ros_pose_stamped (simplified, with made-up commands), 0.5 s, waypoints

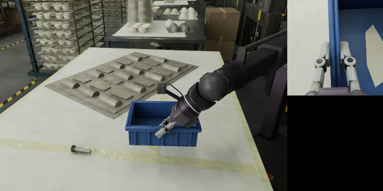R 1041 30 963, 54 -42 -73, -62 -78 -1, 12. Camera 1385 450 1364, -50 -73 -47, -82 58 -2
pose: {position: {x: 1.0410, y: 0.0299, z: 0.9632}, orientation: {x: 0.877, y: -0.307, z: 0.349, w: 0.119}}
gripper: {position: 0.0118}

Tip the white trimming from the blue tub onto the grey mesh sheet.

pose: {position: {x: 1.0377, y: -0.1208, z: 0.9639}, orientation: {x: 0.851, y: -0.374, z: 0.337, w: 0.151}}
gripper: {position: 0.0000}
